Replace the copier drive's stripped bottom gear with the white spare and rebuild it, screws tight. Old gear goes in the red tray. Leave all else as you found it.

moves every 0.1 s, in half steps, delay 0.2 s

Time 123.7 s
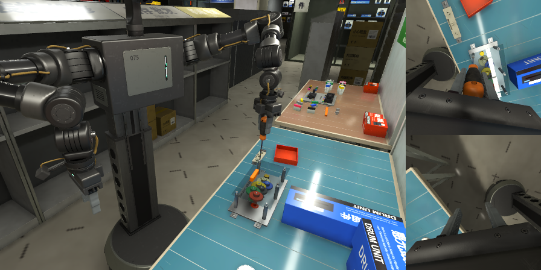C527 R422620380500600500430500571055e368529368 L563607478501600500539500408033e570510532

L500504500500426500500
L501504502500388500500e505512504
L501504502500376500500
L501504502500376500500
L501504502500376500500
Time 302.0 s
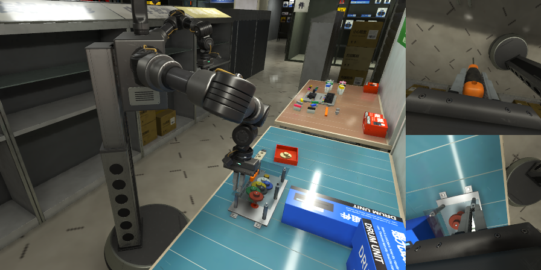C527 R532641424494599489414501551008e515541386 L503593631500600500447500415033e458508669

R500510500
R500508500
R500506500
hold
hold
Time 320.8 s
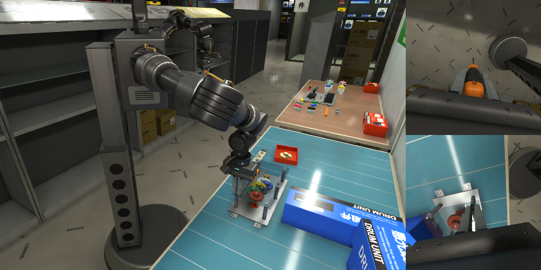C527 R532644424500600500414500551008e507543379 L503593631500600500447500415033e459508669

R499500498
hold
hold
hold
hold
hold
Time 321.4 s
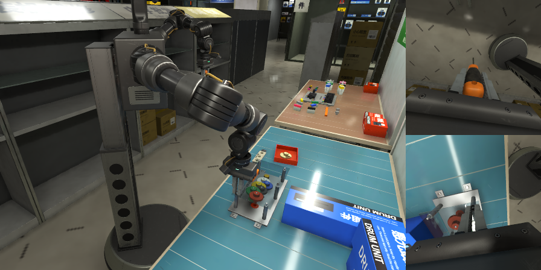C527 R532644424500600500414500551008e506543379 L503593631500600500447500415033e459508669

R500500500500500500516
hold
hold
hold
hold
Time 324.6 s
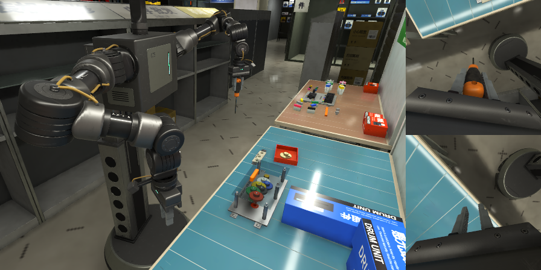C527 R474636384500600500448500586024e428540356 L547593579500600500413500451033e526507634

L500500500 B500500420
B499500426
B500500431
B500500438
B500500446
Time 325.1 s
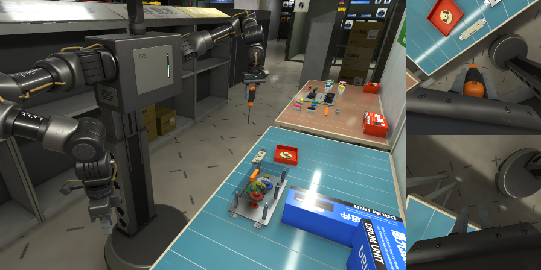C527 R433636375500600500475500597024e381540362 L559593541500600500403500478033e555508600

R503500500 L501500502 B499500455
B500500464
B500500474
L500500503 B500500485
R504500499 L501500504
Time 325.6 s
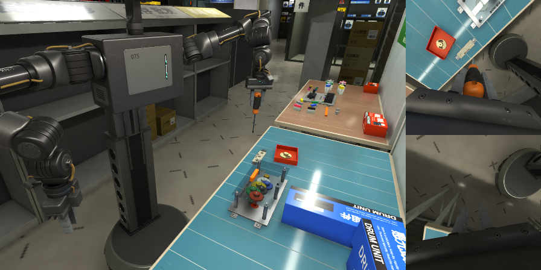C527 R406636376500600500494500600024e353540372 L561593515500600500400500497033e568508574

hold
hold
hold
hold
R503498500500496500500 L499500488500494500500
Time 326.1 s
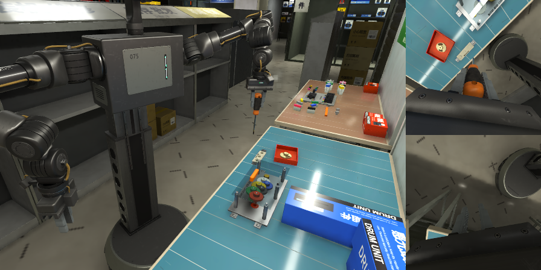C527 R404636376500600500496500600024e349540374 L561593513500600500400500499033e569508571

R508492501500490500500 L501504474500486500500
R518484504500480500500 L504508452500474500500
R524478505500472500500 L506512435500466500500
R530474507500466500500 L505514424498460501500
R536470508500460500500 L504514422497458500500
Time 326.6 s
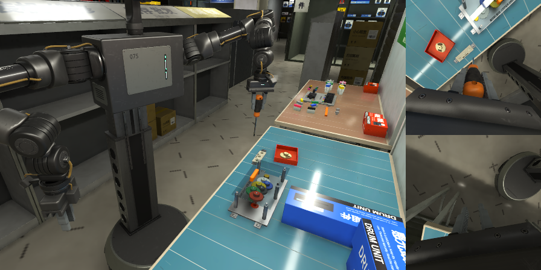C527 R406634377500600500487500599024e351540373 L562594507500600500401500487033e570507566

R537468510500458500500 L504512422497456500500
R537466510500456500500 L504512422499456498500
R537468510500456500500 L504512422499458498500e496500421
R539468508500458500500 L504514425499460498500e494502425
R533470508500462500500e538468491 L506514441500468500500e495506444
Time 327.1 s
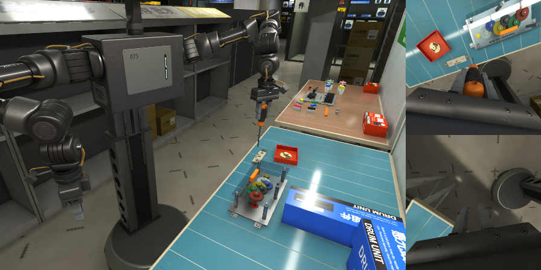C527 R413628378500600500458500591024e358537371 L563597490500600500410500456033e571508547

R529474508500466500500e535464494 L504516459498478501500e497512460
R522480506500474500500e526470495 L504514479
R514486505501484502500 L502510493499496498500
R505494504
R501500502502498499500
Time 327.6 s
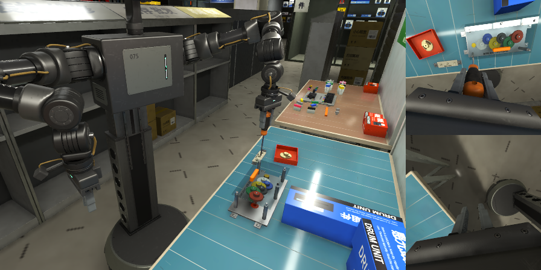C527 R421620380500600499431500573024e366530368 L564601477500600499423500436033e570509534

hold
hold
L500500503
hold
hold
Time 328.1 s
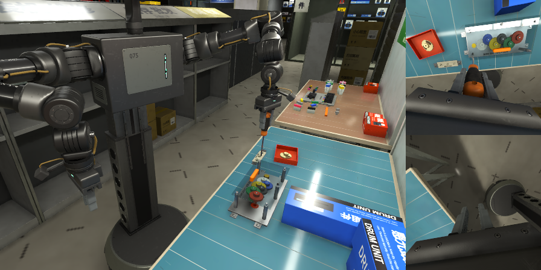C527 R422620380500600500430500571024e367529368 L564601477501600499423500436033e571509534

hold
hold
L500500500500526500500
L500502500500552500500
L500502500500568500500
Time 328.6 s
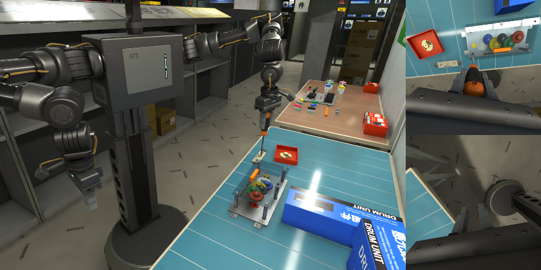C527 R422620380500600500430500571024e367529368 L564601477501600499423500436033e571509534

L500502500500566500500
L498504501500550500500
L498506501500534500500
L498508504500532500500
L498510504500536500500e497498500
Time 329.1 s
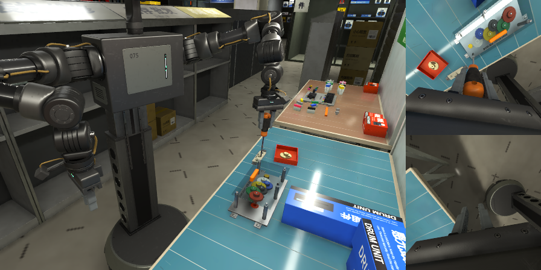C527 R422620380500600500430500571024e367529368 L564602477500600499402500480033e571509534

L498512504500538500500e497498500
L498512504500534500500e499500498
L497512502500524500500
L498516501500512500500
L500514500500504500500
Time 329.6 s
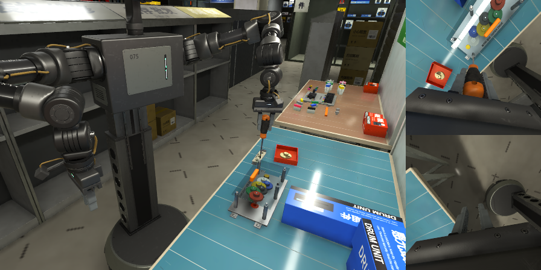C527 R422620380500600500430500571024e367530368 L563605478500600499400500508033e570509534

L500510500500508500500
L500506500500544500500
L498502501500584500500e502508503
L500502500500608500500
L501502502500614500500
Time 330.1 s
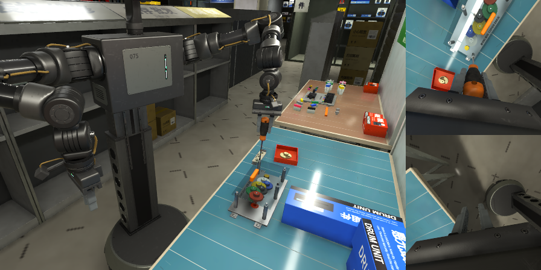C527 R422620380500600500430500571024e367530368 L563607478500600499404500528033e571511533

L501502502500616503500
L501502502498616501500e502508499
L498502501500614500500
L498504501500614500500
L500504500500616500500
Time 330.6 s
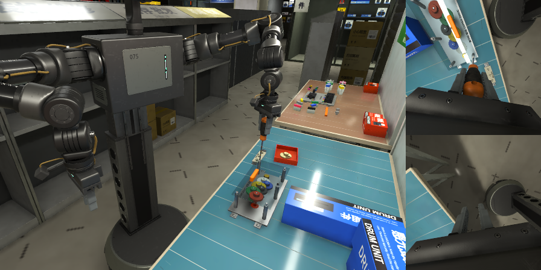C527 R422620380500600500430500571024e367530368 L563607478499600499468500595033e571511533

L500504500500616500500e502506499
L500504500500616500500
L501504502501616502500
L501504502501616502500
L501504502500616500500e503506500
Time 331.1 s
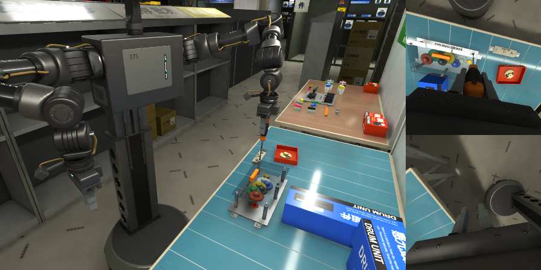C527 R422620380500600500430500571024e367530368 L563607478500600500560500580033e571511532

L500504500500616500500
L500504500500616500500
L501504502501614502500
L500504500500616500500e500502500
L500504500500614500500
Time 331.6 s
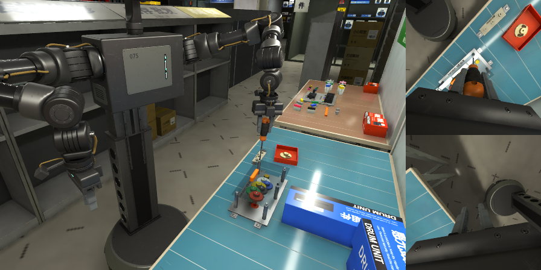C527 R422620380500600500430500571024e367530368 L563608478500600501600500496033e571511531

L500504500500616500500
L501504502500614503500
L500504500501616502500e504506505
L500504500500616500500
L500504500500608500500
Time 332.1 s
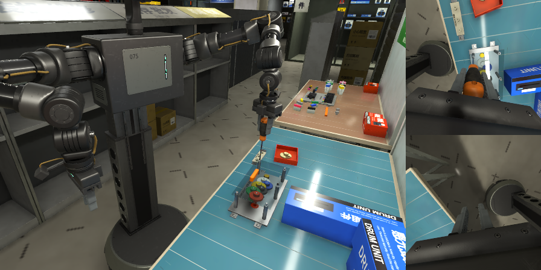C527 R422620380500600500430500571024e367530368 L564608478501600501554500416033e570510531

L500502500498572501500
L500502500500532500500
hold
hold
hold
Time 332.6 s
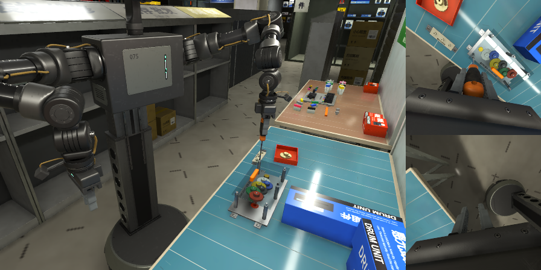C527 R422620380500600500430500571024e367530368 L563608478501600500496500400033e570510532

L501496502
L501492502498492501500
L501492502498452501500
L500494500500410500500
L500498500500382500500
L500498500500376500500
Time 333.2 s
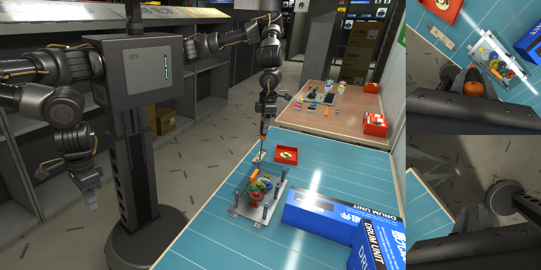C527 R422620380500600500430500571024e367530368 L564607478501600500506500400033e570510532

L500500500500376500500
L500500500500376500500
L500500503501374502500
L501500502500374500500e504510505
L501500502500374500500
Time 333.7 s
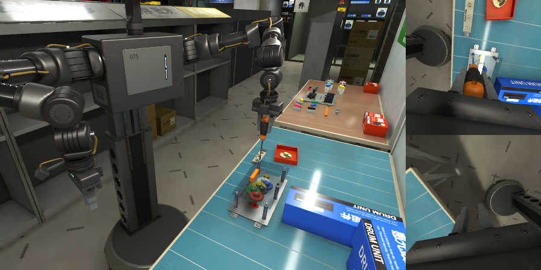C527 R422620380500600500430500571024e367530368 L564606478501600501582500443033e572514533

L500500500500376500500e497490500
L498498501500376500500
L497498500500376500500
L498500501500376500500e504512505
L500500500500374500500e498494501
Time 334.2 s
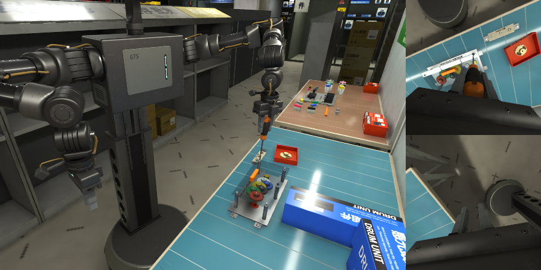C527 R422620380500600500430500571024e367530368 L564607478499600501590501543033e572515534

L500498500500374500500
L498498501500374500500e501498504
L498500501501376502500
L498500501501376502500e501504502
L500500500500374500500e498496497
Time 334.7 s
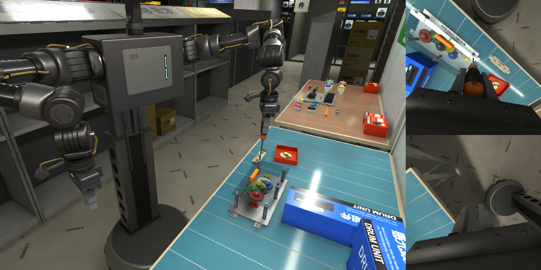C527 R422620380500600500430500571024e367530368 L563606478499600499498501600033e573516535

L499498498500374500500e497490500
L499498498500374500500
L498500501500382500500
L500500500500422500500
L500500500500466500500
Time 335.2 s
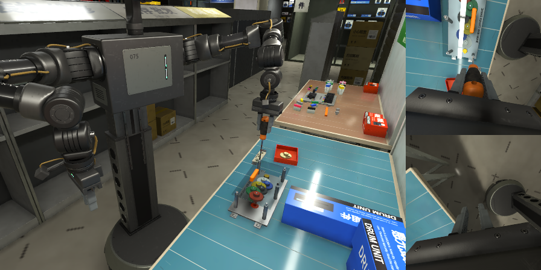C527 R422620380500600500430500571024e367530368 L563606478500600499412500548033e573516535

hold
hold
hold
L500506500500484500500
L501512502500476500500
L501510502500518500500e500500500
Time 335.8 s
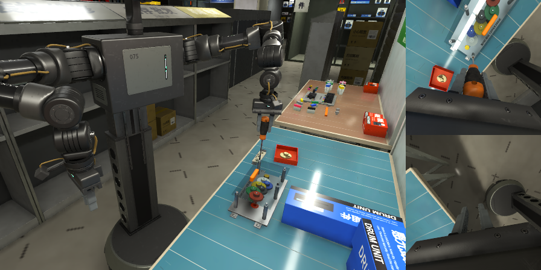C527 R422620380500600500430500571024e367530368 L563607478500600499401500515033e573517535

L500504503500578500500e497490500
L500504503500616500500
L501504502500626500500
L501504502501626502500e495486494
L501504502501626502500
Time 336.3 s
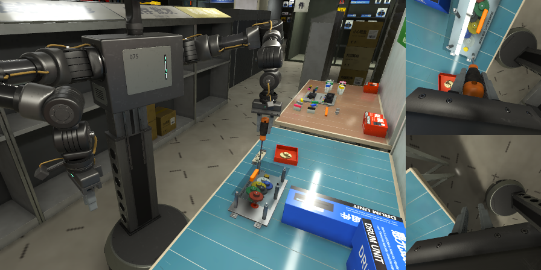C527 R422620380500600500430500571024e367530368 L563608478500600498412501547033e573517535

L500504500500626500500
L498504501500628500500e494486489
L500504500500628500500
L501504502500626500500
R500500500 L501504502500626500500
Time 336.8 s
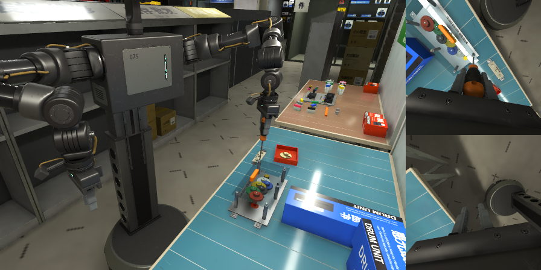C527 R422620380500600500430500571024e367530368 L563608478499600499496501600033e572514534

L500504500500626500500
L500504500500626500500e498502494
L500504500500628500500
L500504500500628500500
L500504500500626500500e501506494
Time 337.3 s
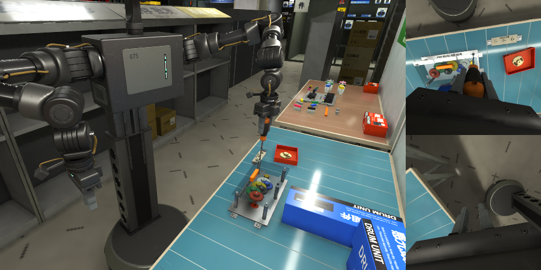C527 R422620380500600500430500571024e367530368 L564608478499600500584500554033e571511532

L500504500500624500500
L500504500500626500500
L500504500501628502500
L500504500500626500500e502508499
L500504500500626500500
